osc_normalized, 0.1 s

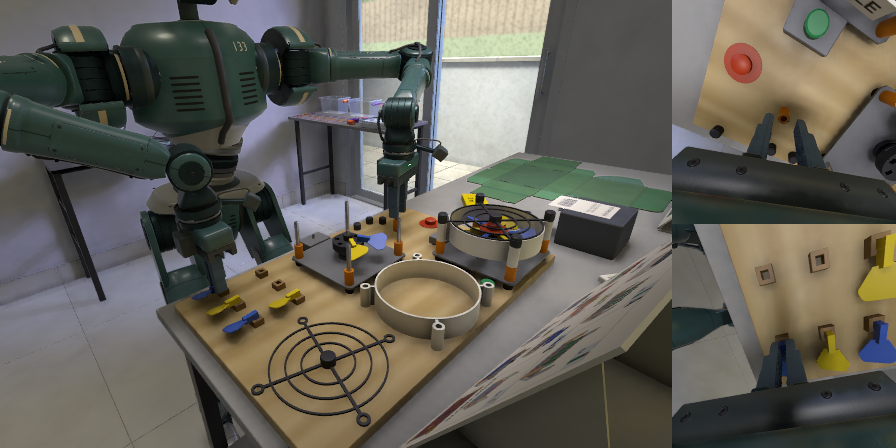R 352 -143 42, -2 5 -100, 100 8 -2, 7. L 378 269 69, 0 1 -100, 34 -94 0, 28. Base. Camera 912 -298 394, -73 54 -42, 61 79 -4

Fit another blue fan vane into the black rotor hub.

[-0.001, 0.000, 0.025, 0.000, 0.000, 0.000, 1.00, 0.000, 0.000, 0.000, 0.000, 0.000, 0.000, 0.49, 0.000, 0.000, 0.000]
